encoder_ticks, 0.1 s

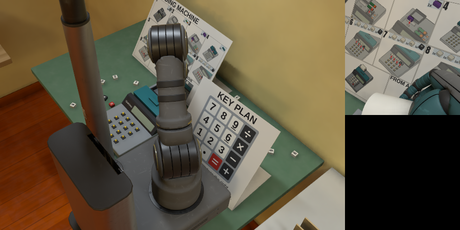R joints -63 31 -12 118 6 -9 58, 347 397 119, -16 52 -84, 99 8 -14, 29, tips 11 10 104, 12 65 105, 5 38 53. Torso joints 586. Base. Camera -295 -432 1101, 41 52 -75, 79 -61 1
1328,2404,1916,3393,2115,1942,2707,29,11,10,104,12,65,105,5,38,53,586,0,0,2048

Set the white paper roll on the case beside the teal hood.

1360,2434,1990,3447,2157,1774,2783,14,12,32,100,15,44,100,5,38,53,586,0,0,2048
